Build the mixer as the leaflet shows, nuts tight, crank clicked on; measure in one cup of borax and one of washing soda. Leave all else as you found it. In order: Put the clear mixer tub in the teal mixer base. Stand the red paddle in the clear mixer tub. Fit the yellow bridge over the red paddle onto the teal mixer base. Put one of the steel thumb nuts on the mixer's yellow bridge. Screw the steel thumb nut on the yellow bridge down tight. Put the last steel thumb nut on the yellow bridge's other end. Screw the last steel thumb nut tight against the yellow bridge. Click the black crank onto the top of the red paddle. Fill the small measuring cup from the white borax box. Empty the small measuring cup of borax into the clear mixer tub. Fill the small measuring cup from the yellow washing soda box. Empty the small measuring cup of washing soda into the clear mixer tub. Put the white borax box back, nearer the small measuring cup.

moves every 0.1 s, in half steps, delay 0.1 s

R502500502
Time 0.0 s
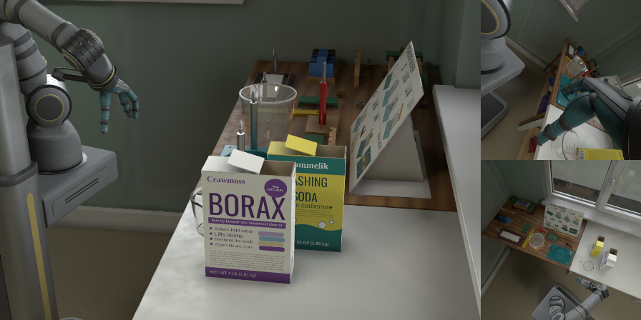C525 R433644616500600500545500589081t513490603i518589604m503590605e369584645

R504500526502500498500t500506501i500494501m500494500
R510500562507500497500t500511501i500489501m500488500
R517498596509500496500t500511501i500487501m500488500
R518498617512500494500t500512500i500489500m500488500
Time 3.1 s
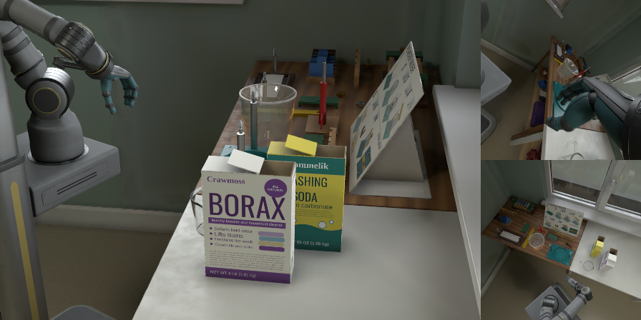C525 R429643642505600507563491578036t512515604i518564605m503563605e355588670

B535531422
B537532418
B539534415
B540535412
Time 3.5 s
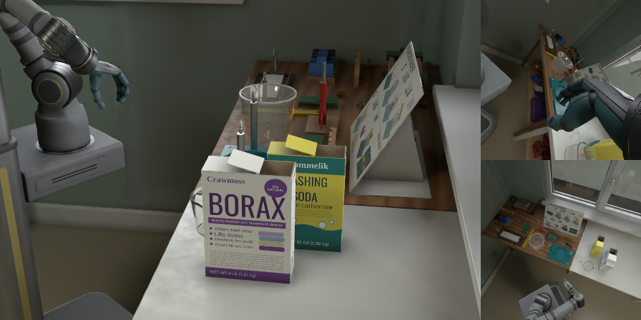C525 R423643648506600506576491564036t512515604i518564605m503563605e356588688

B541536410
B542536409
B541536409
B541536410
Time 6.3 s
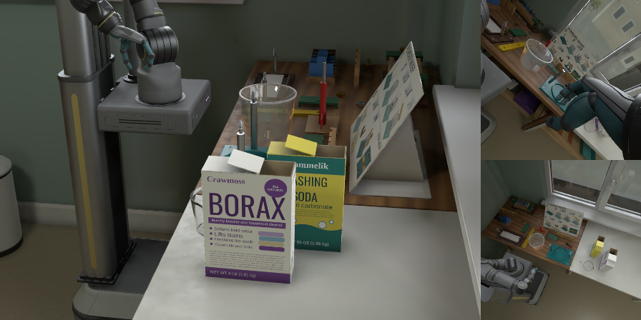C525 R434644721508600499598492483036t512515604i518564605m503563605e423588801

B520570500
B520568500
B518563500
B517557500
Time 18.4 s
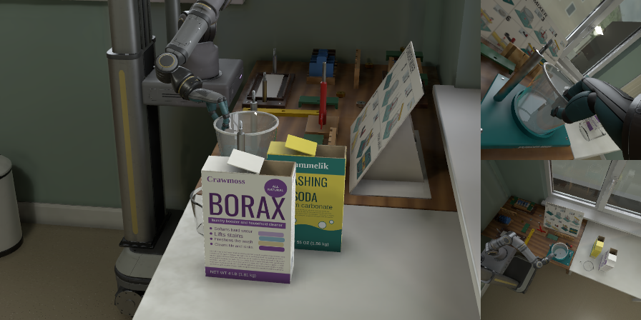C525 R487676689534591476571458444000t512532604i518542605m503543605e483609774

hold
hold
hold
Rt502517493i499490495m501494496
Rt500501500i500499500m500499500
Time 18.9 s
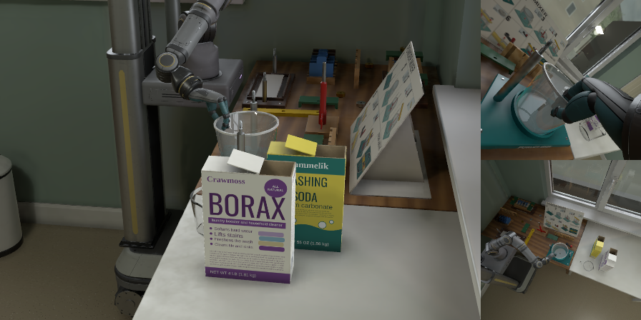C525 R487676689534591476571458444000t512532604i518542605m503543605e483608774

Rt500499500i500501500m500501500
Rt500499500i499501500m500501500
Rt500499499i499501499m500502499
Rt501499499i500503499m500503499
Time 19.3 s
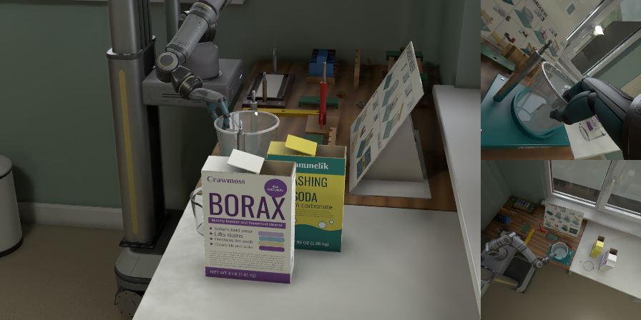C525 R487676689534591476571458444003t512528605i518543606m503545605e483608774

Rt501494499i500515499m500509500
Rt501488500i500522497m500514501
Rt500484500i500521499m500517501
Rt500490500i500511500
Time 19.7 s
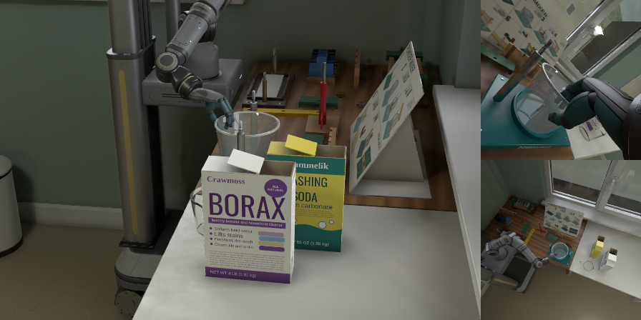C525 R487676689535591476571458444030t513518604i518562604m503559605e483608774

Rt500495500i500503501m500507500
Ri500500501
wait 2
R502488500
R502466500
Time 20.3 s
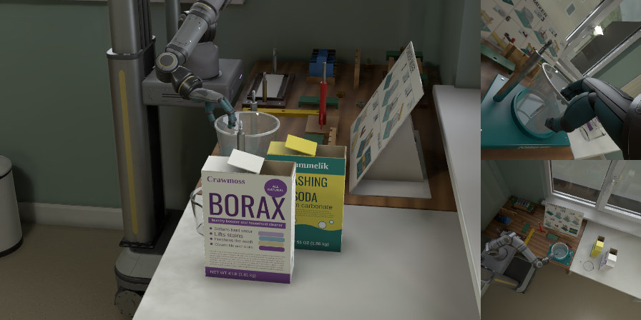C525 R487676689535591476571458444041t512513604i518566605m503566605e483608774

R502442500
R502428500
R502436500
R500456500
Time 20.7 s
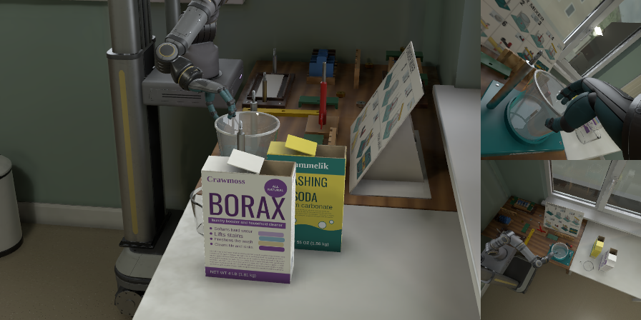C525 R487668689535591475571458444041t512513604i518566605m503566605e483606776

hold
hold
hold
hold
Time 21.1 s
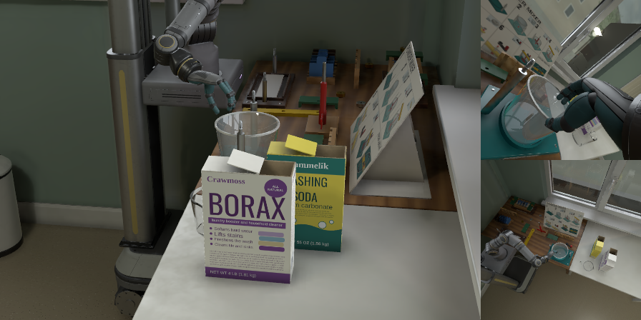C525 R487664689535591475571458444041t512513604i518566605m503566605e482603777

R507470532510504494500
R512442564517508488500
R520418593524510483500
R526418602529512480500
R543438600534512477500
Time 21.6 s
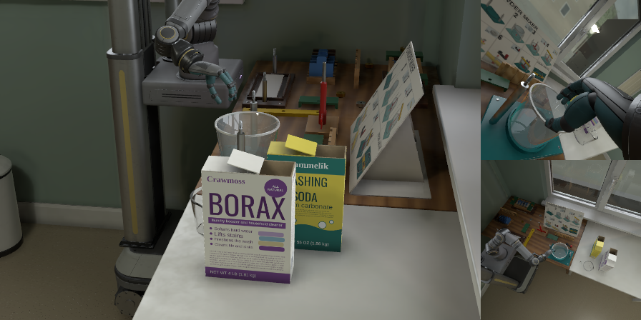C525 R489656698539590481566458438041t512513604i518566605m503566605e481594788

R559460593537514474500
R577488583539514472500
R588506573539516472500
R595520567539516472500
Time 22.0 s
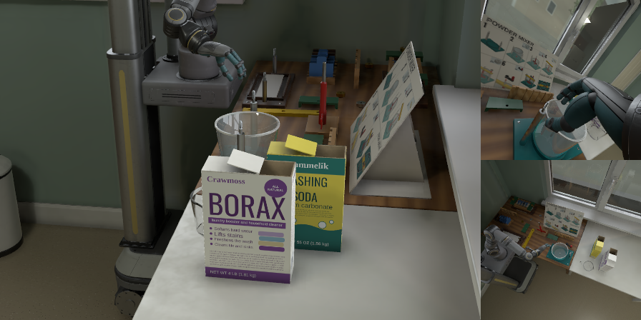C525 R498650712551586495555463426041t512513604i518566605m503566605e478586801

R598528563539516472500
R601530562539516472500
R601532562539514472500
R601532562539516472500
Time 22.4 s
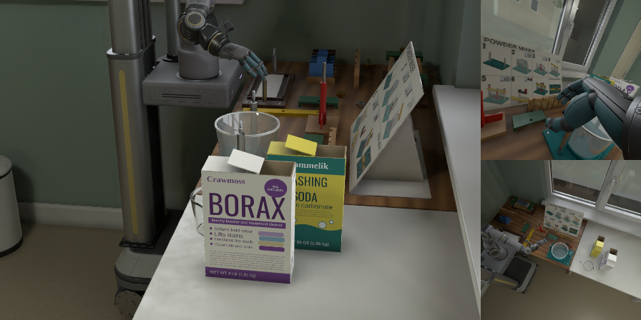C525 R514654722563577507543472414041t512513604i518566605m503566605e476584807

R601534562539516474500
R601534562539516474500
R601534562539516474500
R597532559537514474500
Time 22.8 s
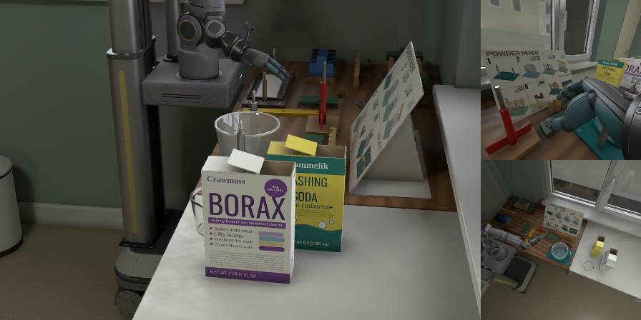C525 R528658731573567515534483407041t512513604i518566605m503566605e477584808

R588530555532514475500
R566522542525510481500
R543514528517508488500
R522508513
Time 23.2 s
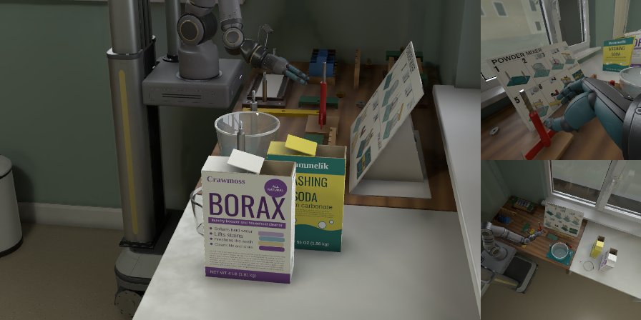C525 R543662741583552520525498403041t512513604i518566605m503566605e482585809

hold
R504500501
hold
hold
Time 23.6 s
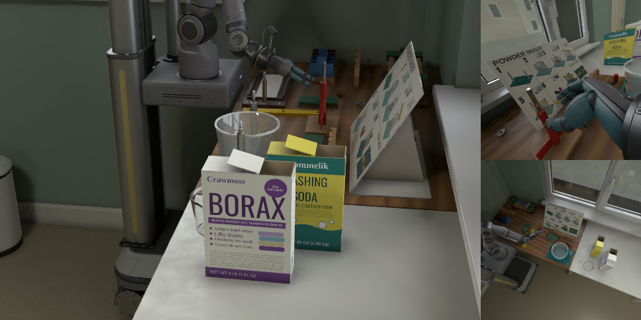C525 R545663742584550520523500403041t512513604i518566605m503566605e482585809

hold
R519512504
R537522508
R555532512
R557534513
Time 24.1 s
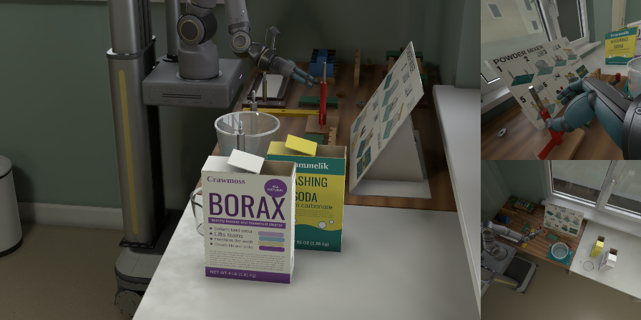C525 R548665743584550521524500403041t512513604i518566605m503566605e484586809

R549530509
R539524509
hold
R512508503
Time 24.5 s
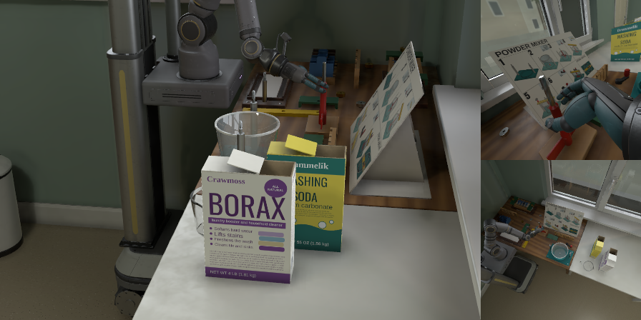C525 R555669744584550521524500403041t512513604i518566605m503566605e490589808

hold
hold
hold
Rt500503500i500497500m500497500
Rt500505500i500495500m500495500
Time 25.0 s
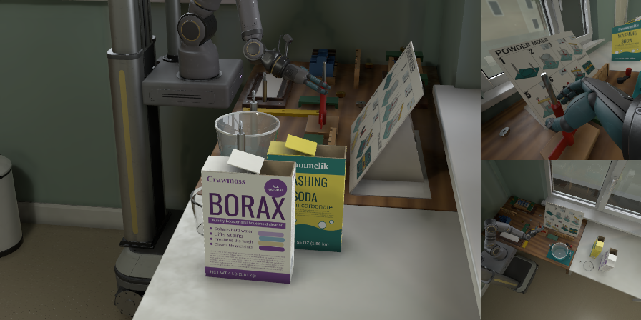C525 R556670744584550520524500403039t512513604i518565605m503565605e492589807

hold
Rt500504500i500495500m500495500
Rt500504500i500495500m500495500
Ri500495500m500495500
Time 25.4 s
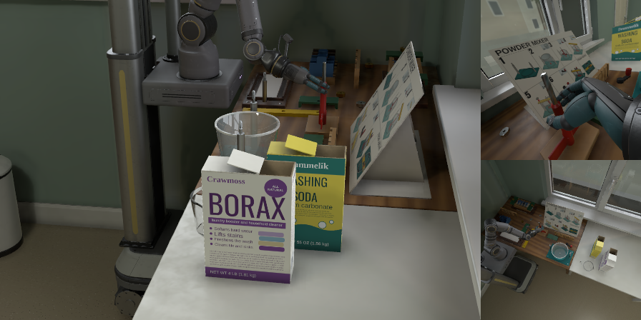C525 R556670744584550520524500403028t513518604i518559605m503559605e492589807

Rt500504500i500495500m500495500
Rt500504500i500495500m500495500
Rt500504500i500495500m500495500
Rt500504500i500495500m500495500
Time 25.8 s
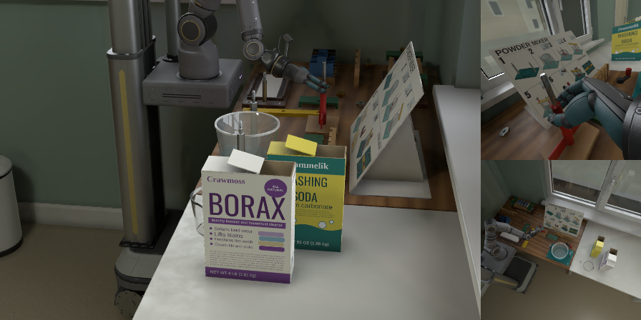C525 R556670744584550520524500403018t513523604i517553605m503553605e492589807

Rt500504500i500495500m500495500
Rt500499500i500495500m501500500
Rt500504499i500497499m500498499
Rt501514496i500493497m500495498
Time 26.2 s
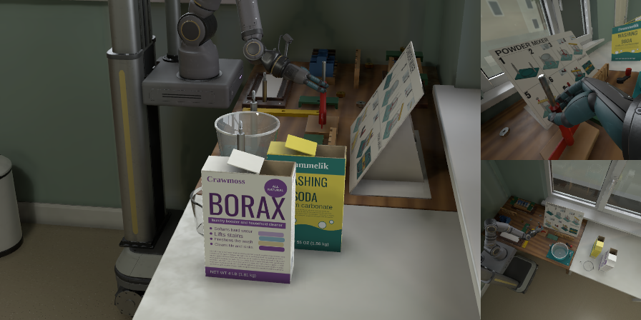C525 R556670744584550520524500403015t513522605i518549606m504551606e492589807

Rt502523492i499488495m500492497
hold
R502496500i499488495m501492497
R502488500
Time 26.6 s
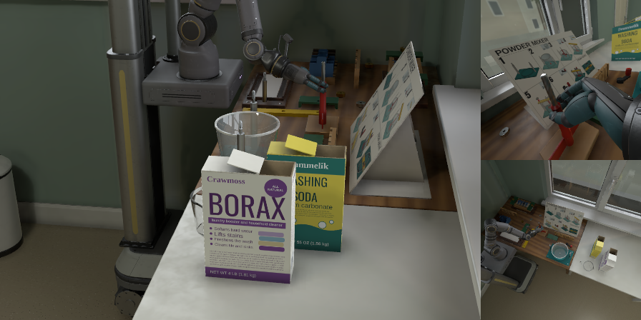C525 R556670744584550520524500403012t513526604i517549605m503551606e492589807

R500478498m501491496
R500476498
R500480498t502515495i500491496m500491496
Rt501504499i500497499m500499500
